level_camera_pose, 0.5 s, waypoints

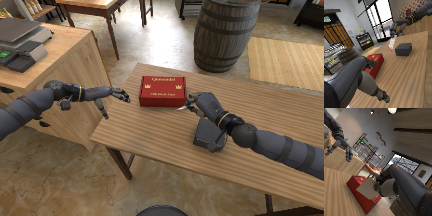R 103 474 381, -42 70 57, -42 -71 56, 0, tips 15 41 124, 21 54 125, 4 52 126, -12 50 121, -27 50 109. L -188 525 408, 46 88 -9, -78 36 -52, 96, tips 15 10 124, 21 -104 125, 4 -104 125, -12 -105 122, -27 -102 104. Base. Head 0 52. Camera 1480, 0 79 61, 100 0 0
R526619345458570557458429556000t500500500i500500500m500500500r500500500l500500500 L453631352546588491422536448096t500500500i500500500m500500500r500500500l500500500 B500500500 E500500

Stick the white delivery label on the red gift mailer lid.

R516618351441571538440429538000t499505498i501498499m500497498 L457632356532595494407530479096l500499500 E501500
